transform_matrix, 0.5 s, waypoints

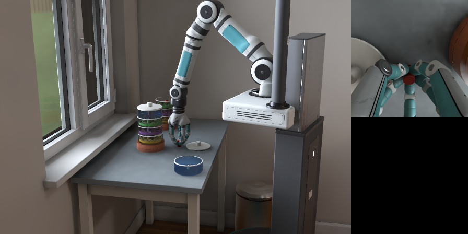R 484 33 26, 0 0 -100, 85 -53 0, 12, tips 0 -15 146, 13 -5 145, 8 11 146, -8 12 146, -14 -4 146. Base. Camera -601 1783 713, 51 -82 -26, -85 -53 -1
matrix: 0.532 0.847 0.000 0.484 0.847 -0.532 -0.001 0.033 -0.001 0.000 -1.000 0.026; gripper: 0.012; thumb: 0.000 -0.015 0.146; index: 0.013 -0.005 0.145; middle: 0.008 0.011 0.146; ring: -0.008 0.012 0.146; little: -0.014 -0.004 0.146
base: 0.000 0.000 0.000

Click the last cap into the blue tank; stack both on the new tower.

matrix: 0.532 0.847 0.000 0.462 0.847 -0.532 -0.001 0.059 -0.001 0.000 -1.000 0.059; gripper: 0.000; thumb: 0.000 0.003 0.135; index: -0.009 0.003 0.129; middle: -0.007 -0.008 0.129; ring: 0.006 -0.009 0.129; little: 0.011 0.001 0.128
